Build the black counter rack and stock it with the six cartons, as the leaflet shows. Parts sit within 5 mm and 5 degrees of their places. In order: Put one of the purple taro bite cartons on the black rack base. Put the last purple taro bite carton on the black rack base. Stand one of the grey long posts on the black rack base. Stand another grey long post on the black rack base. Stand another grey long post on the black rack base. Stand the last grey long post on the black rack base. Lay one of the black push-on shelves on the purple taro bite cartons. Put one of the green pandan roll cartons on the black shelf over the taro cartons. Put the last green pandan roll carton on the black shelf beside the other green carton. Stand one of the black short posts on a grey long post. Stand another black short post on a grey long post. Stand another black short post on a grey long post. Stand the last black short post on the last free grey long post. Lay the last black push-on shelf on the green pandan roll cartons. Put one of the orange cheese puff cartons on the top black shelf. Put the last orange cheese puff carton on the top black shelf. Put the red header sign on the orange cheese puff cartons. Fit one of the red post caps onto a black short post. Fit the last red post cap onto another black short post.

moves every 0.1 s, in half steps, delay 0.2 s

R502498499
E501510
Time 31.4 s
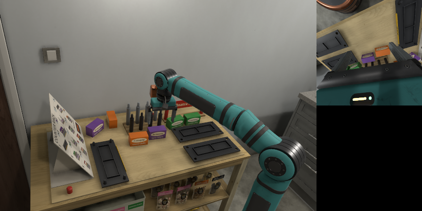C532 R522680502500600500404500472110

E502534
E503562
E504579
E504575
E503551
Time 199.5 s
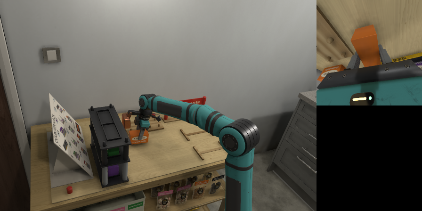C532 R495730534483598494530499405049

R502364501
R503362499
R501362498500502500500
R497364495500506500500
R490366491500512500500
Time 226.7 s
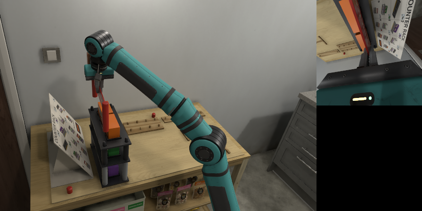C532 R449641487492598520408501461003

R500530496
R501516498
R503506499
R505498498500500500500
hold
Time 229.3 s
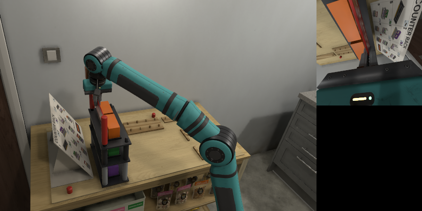C532 R448653486491598519408500460003

R503510499
R503510499
R503506497
R503502497
hold
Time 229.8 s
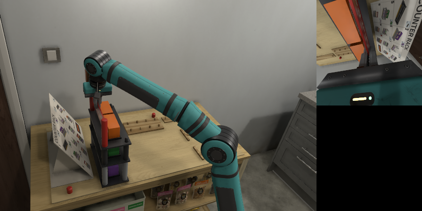C532 R448656486492598519408500460003

R503500499
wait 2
R503498499500500500515
R503490499
R503468499
R503440499
R503412497
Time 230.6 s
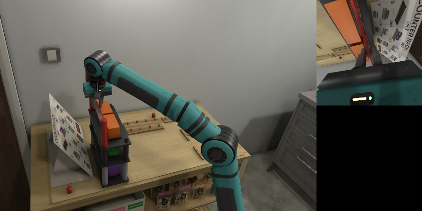C532 R448656486492598519408500460018

R503394497
R501392494502494501500
R498404490501486503500
R494434484501480503500
R493464481501476503503
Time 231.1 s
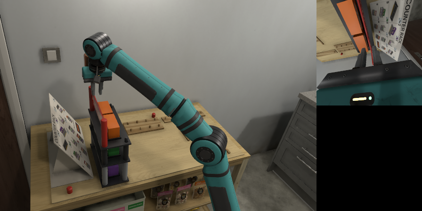C532 R448635486490598519409499458018

R492484480500474500500
R493496480500472500500
R492500479498472499500
R493502478498474499500
R493500480501474498500
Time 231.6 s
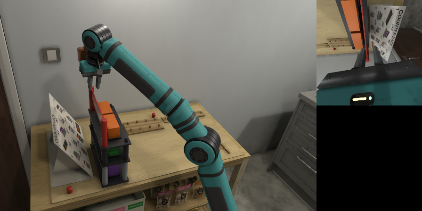C532 R446631482486598517419499441021

R492502481501474498503
R493502481500474500500
R492502479500474500500
R493502479500474500500
R494502478501474499500
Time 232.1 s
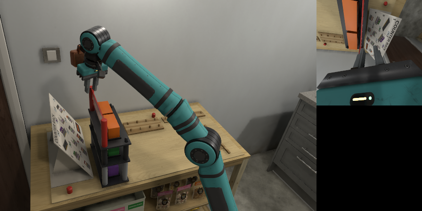C532 R443632478484598514432500426024

R493500480502474499500
R494500479502472499503
R492502479502472499500
R493502478502474499500
R492502479502474499500
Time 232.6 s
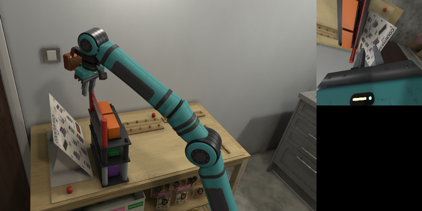C532 R441633474483598512449502414027

R494504481502474499500
R495506480502474499500
R496506480501474497500
R494506479503474497503
R493506479503474497500
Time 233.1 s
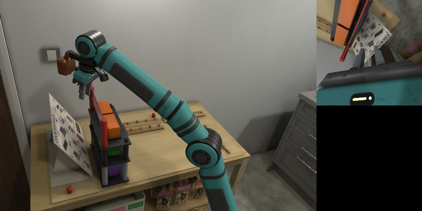C532 R439634470482598510465503406027

R494508479503474497500
R495508481503474497500
R496510480503474495500
R494510481503474495500
R493512481503474494503
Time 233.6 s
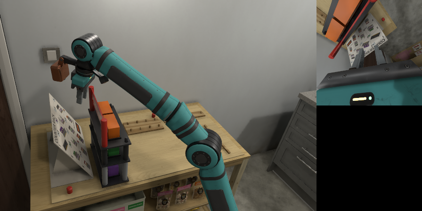C532 R437636466483598509484506401030

R494512480503474494500
R495514480504474494500
R496514480504474494500
R494516480504474494500
R495514482504476492500
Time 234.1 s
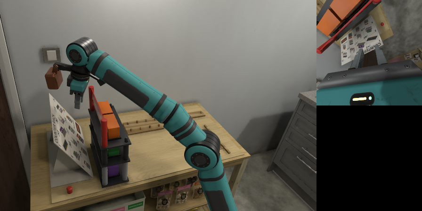C532 R435640462486599508504509400033

R497510488503484494500
hold
hold
hold
R499504492502490498500
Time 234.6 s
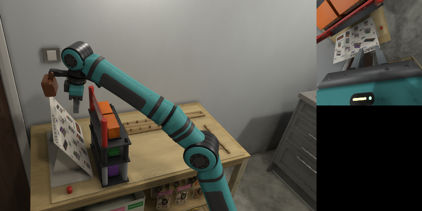C532 R434642460489599509518511402033

R497512485503482494503
R496516481503476493500
R494520480504474491500
R496520482505474491500
R495520482506474489500
R496520482504474489500
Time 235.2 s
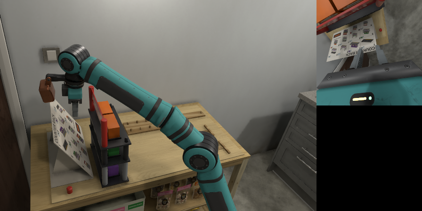C532 R433645457492599509530512405036

R495522481505474489503
R496522480503474488500
R497522480504474488500
R496524482504474489500
R496524481503474488500
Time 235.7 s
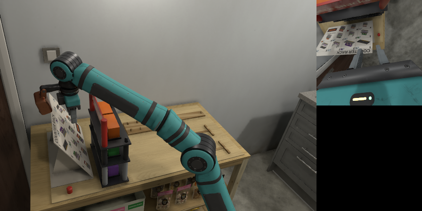C532 R431651453498599512551511415039

R495524482503474488500
R496524482504474488503
R497526482504474488500
R496526480502474489500
R495526482501474487500
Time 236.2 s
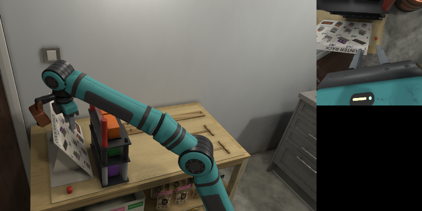C532 R430657450504599515566508425042

R493524481502474487500
R494524481504474489500
R493524482504474492503
R495524484504474495500
R495526482502474496500
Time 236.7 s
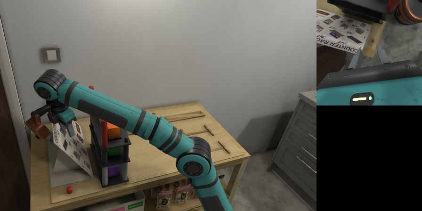C532 R428663446511598519581502442042

R494532483502474496500
R493546483504474495500
R495574487503480496500
R497602488501486497500
R499620494
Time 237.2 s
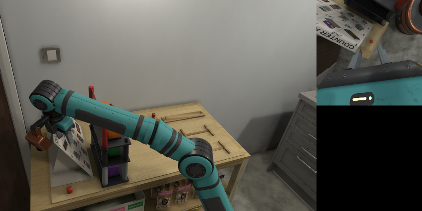C532 R426670443510597522590500457045

R502628495500496500500
R503630497
R503632497
R504632499
R502630499
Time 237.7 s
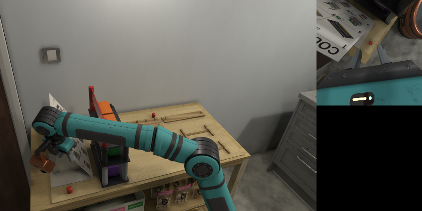C532 R425698441510597524593499463045

R504620499
R504608499
R503584497
R501560497
R501538497
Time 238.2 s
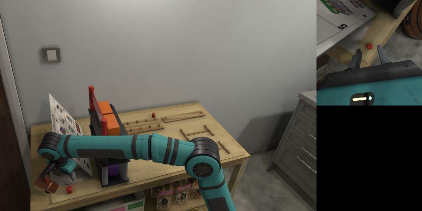C532 R426723441510597524593499463045

R502522499
R502510499
hold
hold
hold
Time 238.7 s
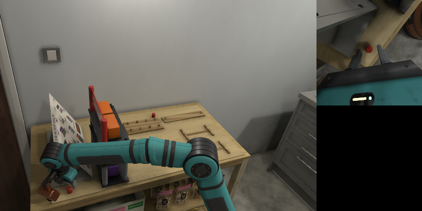C532 R426733441510597524593499463045

R502500499
R502504499
R502508499
R502510499
R500510500
R500510500
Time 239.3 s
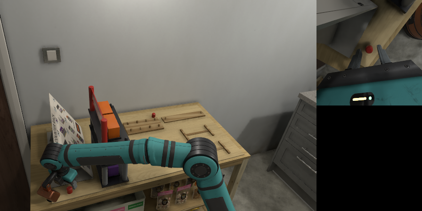C532 R425735441510597524593500463045

R500512500
R502512499
R502512499
R504510499
R502510499
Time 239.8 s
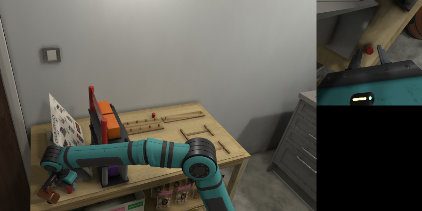C532 R425738442510597524593499463045

R502510499
R502510499
R502510499
R504508499
R501506497
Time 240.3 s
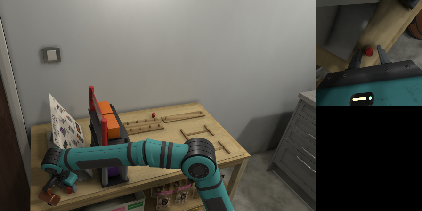C532 R425741442510597524593500463045

hold
hold
hold
R504496499500500500473
hold
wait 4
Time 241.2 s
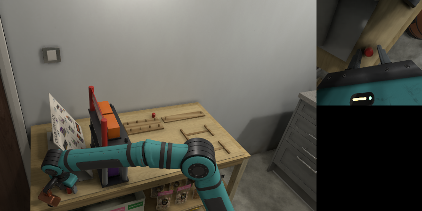C532 R425742441510597524593499463045

hold
hold
R502496499
R502476499501500502492
R502452499
R502418499
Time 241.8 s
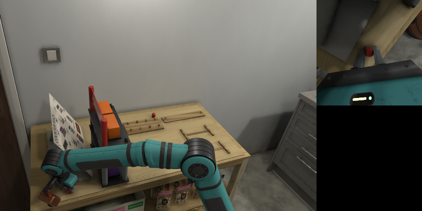C532 R425741442510597524593499463024

R502394499500500500500
R502378499
R502372499
R502370499
R504368499
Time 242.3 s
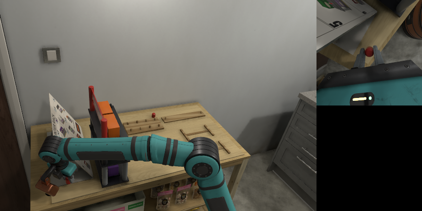C532 R425720442509597524593500463024

R509368496502498499500
R519370493502496499500
R536378483500490500500
R555386477500486500500
R577404467500480500500
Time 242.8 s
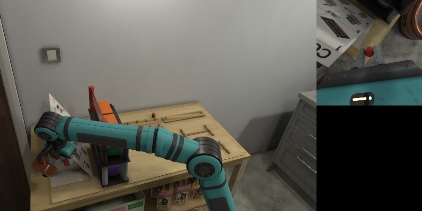C532 R427692441509597524594500466024

R592422460500476500500
R604440458500472500500
R613454460500468500500
R617460472500464500500
R620462490500462500500
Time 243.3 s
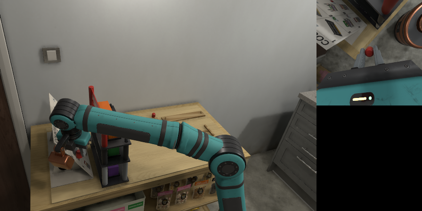C532 R447676433504597526599500484024

R615460520500460500500
R606460547500460500500
R591462573500462498500
R578464590500464498500
R565468601500466500500
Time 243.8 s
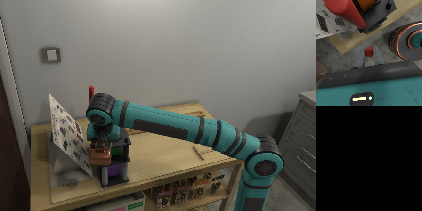C532 R470668438496597525599500513024

R561468605500468500500
R554486598502472500500
R544508582502476501500
R532528555502484501500
R518534531
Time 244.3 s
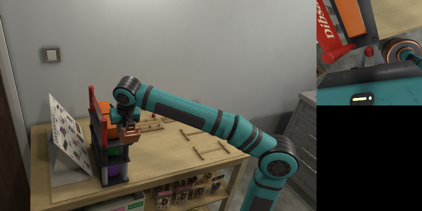C532 R482665459491597523593500536024

R508530512
R504522502
R503512499
hold
hold
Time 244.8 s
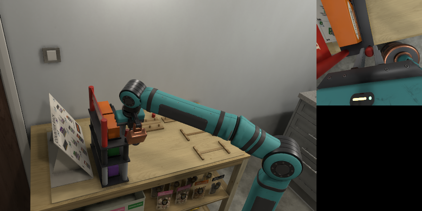C532 R484671464490597524592500539024

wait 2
R503502499
R501506498
R500510500
R501510498500498500500
R503512499
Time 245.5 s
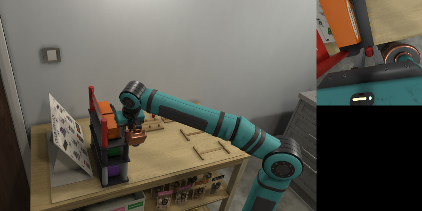C532 R484672464490597524592500539024

R503512499
R503510499
R503510499
R503510499
R503512497
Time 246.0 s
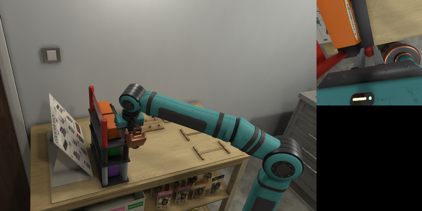C532 R484675464490597523592500540024

R503512497
R503512497
R503510499
R503510499
R503506499
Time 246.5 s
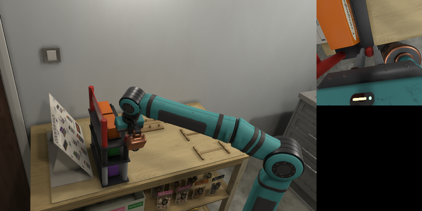C532 R484678464490597524592500540024

hold
hold
R503498499500500500515
R503490499
R503468499
R503438499
